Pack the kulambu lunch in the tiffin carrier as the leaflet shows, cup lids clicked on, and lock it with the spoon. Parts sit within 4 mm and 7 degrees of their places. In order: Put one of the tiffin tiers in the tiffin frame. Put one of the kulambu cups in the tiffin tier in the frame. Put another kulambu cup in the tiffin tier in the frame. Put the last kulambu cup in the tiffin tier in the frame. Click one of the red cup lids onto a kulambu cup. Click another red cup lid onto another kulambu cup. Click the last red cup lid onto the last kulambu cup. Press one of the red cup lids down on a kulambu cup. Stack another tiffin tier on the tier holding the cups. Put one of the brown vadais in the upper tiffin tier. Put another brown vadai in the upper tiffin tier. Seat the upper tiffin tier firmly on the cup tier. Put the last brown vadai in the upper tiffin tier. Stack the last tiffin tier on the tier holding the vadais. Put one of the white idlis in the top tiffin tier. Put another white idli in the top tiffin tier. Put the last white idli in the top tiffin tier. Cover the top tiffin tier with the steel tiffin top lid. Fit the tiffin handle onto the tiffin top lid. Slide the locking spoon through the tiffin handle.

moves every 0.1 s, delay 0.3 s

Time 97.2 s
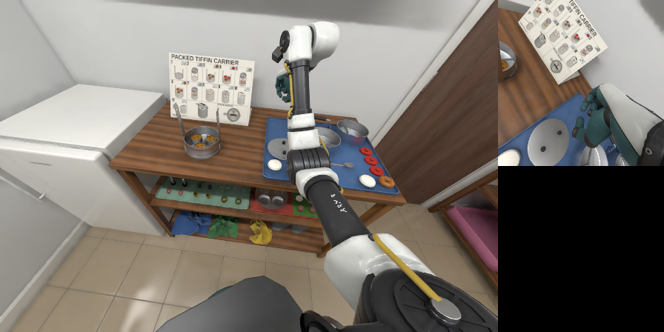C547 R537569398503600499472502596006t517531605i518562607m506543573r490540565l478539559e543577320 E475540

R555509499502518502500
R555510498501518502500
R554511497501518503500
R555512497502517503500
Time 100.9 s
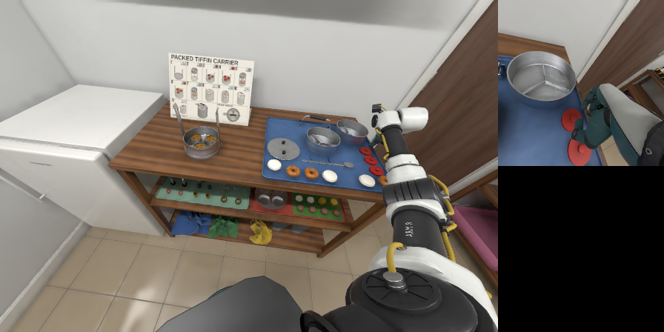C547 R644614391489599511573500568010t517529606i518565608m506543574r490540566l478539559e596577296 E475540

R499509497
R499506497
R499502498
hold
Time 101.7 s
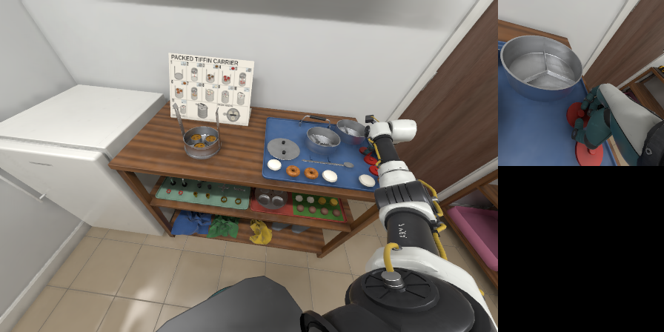C547 R644623392489599511573500568010t517529606i518565608m506543574r490540566l478539559e594580296 E475540

Ri500495500
R498499497i501495500
Rt500497500i500499500
Rt500499499i500498499m500500499r500500498l501501499
Ri500499499m500500497r500500497l501501498
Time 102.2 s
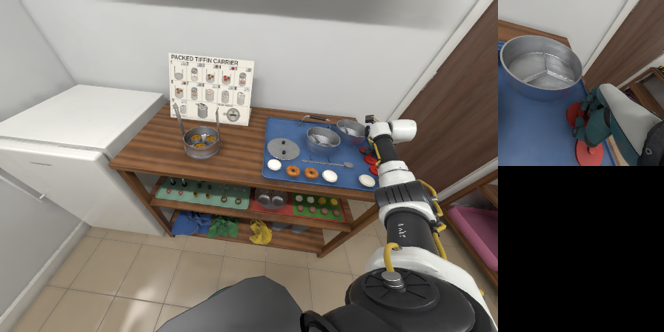C547 R644623392489599511573500568004t517533606i518561608m506543574r490540566l478539559e594580296 E475540

Rt500502499i500498499l501500497
Rt500502500m500500497r500500497l500500498
Rm500500497r500501498l500500498
Rr500501498
R499491497l500501499
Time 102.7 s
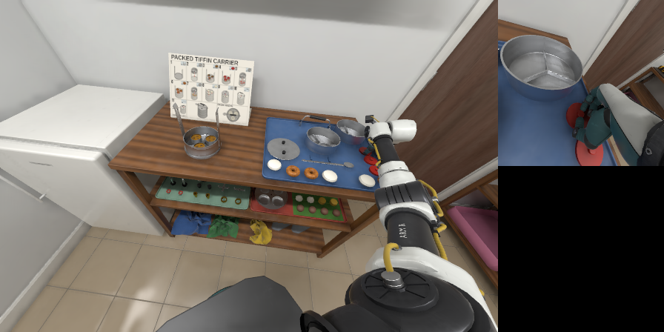C547 R644624391489599511573500568004t517532605i518559607m506543571r490540563l479539557e594581296 E475540

R499479497
R490468497501500499500
R474464496
R459468495500499500500
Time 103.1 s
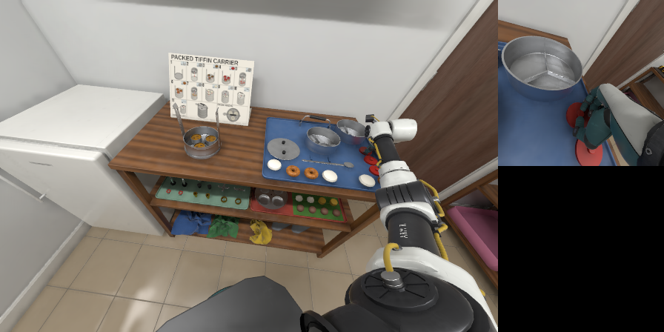C547 R644622391489599511573501568003t517533606i518560607m506543568r490541561l479540555e595580296 E475540

R449475496500498501500
R444482497500498501500
R443486498500498501500
R443488498500498501500
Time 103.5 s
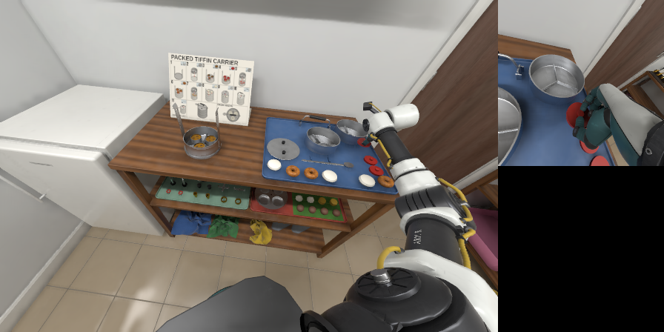C547 R632609391490599512573499569003t517533606i518560607m506543568r490541561l479540555e602576289 E475540

R442490499500498501500
R442491499500498500500
R442493499500497500500
R442495499
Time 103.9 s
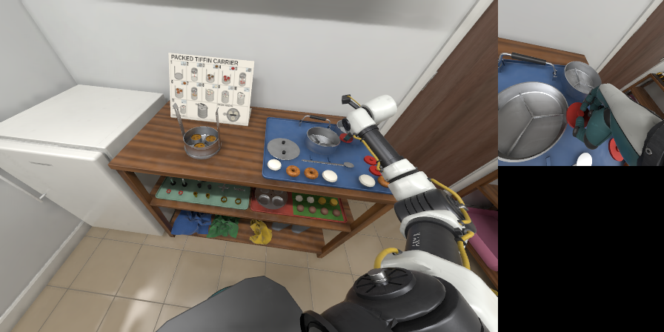C547 R609604391489599512571499571003t517533606i518560607m506543568r490541561l479540555e602578288 E475540

R442497498499498500500
R442500498499498500500
R443502499500498500500
R446507499500498501500
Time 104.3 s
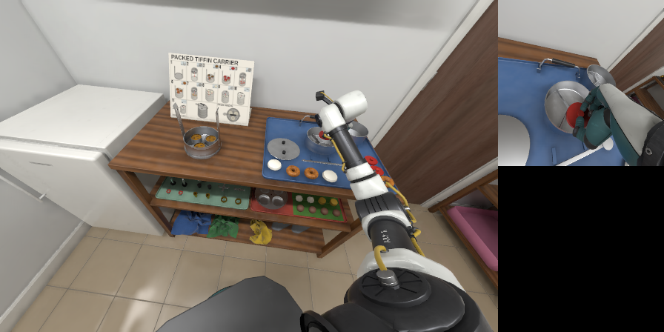C547 R584603391489599512569499573003t517533606i518560607m506543568r490541561l479540555e588592295 E475540

R452512498
R465516497500499500500
R479518497
R491514498
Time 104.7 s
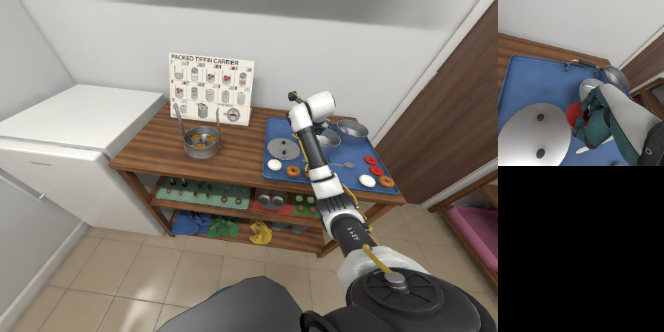C547 R562605391488599511567500575003t517533606i518560607m506543568r490541561l479540555e566602301 E475540

R497506499
R499499499
hold
hold
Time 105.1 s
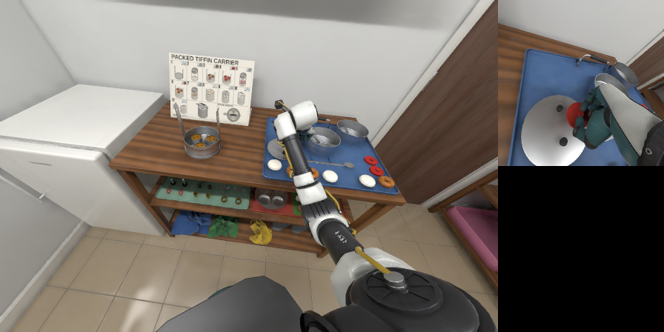C547 R554612391488599511566500575003t517533606i518560607m506543568r490541561l479540555e556608300 E475540

hold
R500498499
R501498500
hold
R500498500
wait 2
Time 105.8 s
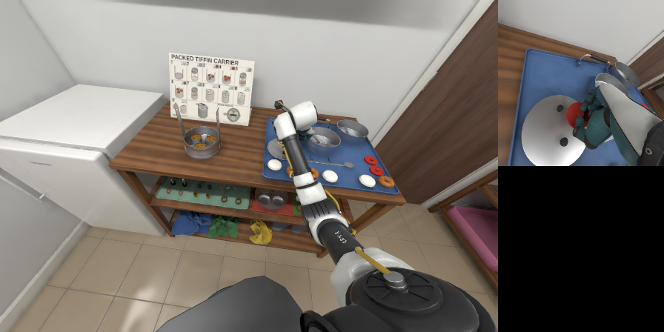C547 R554612391488599511566500575003t517533606i518560607m506543568r490541561l479540555e556608300 E475540

B501501500
B506509501
B513520503
B518526503
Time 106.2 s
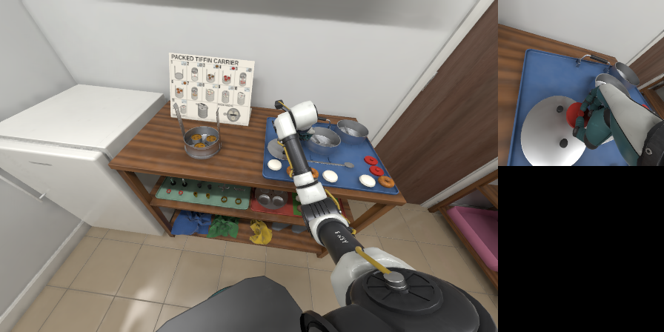C547 R554612391488599511566500575003t517533606i518560607m506543568r490541561l479540555e556608300 E475540

B517523503
B509512502
hold
hold
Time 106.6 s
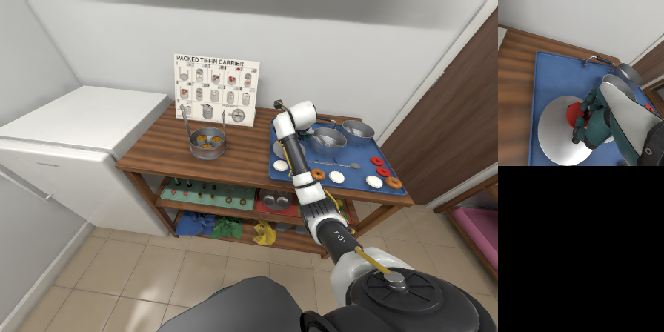C547 R553612391488599511566500575003t517533606i518560607m506543568r490541561l479540555e554608301 E475540

hold
hold
hold
hold
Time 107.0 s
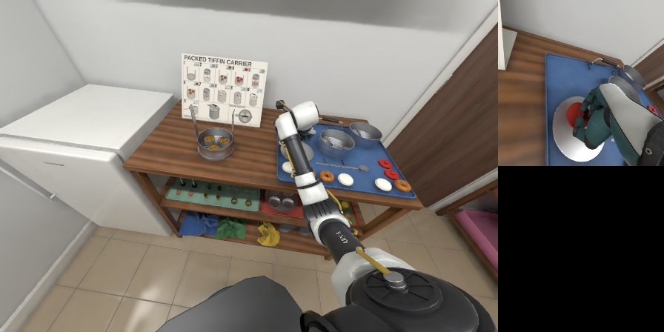C547 R555612391488599511566500575003t517533606i518560607m506543568r490541561l479540555e557608300 E475540

hold
hold
R492492504
R482486510
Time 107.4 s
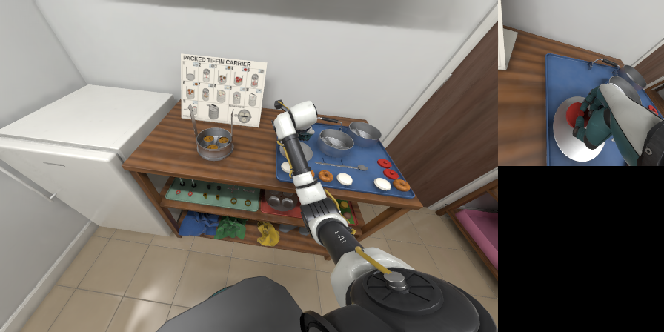C547 R554612391488599511566500575003t517533606i518560607m506543568r490541561l479540555e556608300 E475540

R471480515
R463477518500499500500
R457475519
R454474517
